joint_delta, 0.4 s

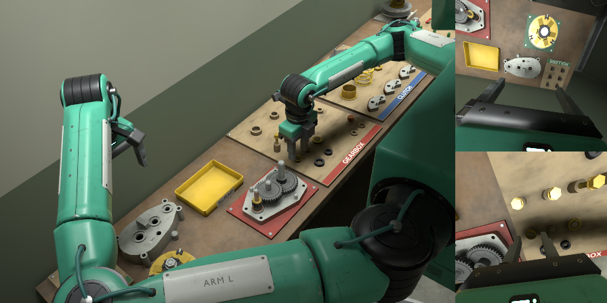R joints 72 39 -85 118 -105 91 -98, 480 -131 37, 0 0 -100, -9 -100 0, 42. L joints 95 55 -77 96 -86 106 -139, 598 348 263, 1 -1 -100, 0 100 -1, 110. Torso joints 612. Base. Camera -32 628 880, 54 -51 -67, -75 -66 -10

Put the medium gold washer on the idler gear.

R484501491494482483496470 B500500500
